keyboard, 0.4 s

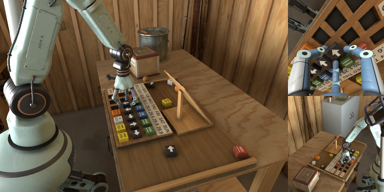R -108 528 795, 0 100 0, 86 0 51, 47, tips 0 -31 146, 27 16 146, -28 15 147. Base. Camera 586, -2 53 85, 100 4 0

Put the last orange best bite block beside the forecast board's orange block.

> d49 r31 w29 e2 z5 thumb 0 -2 0 index 2 1 0 middle -2 2 0
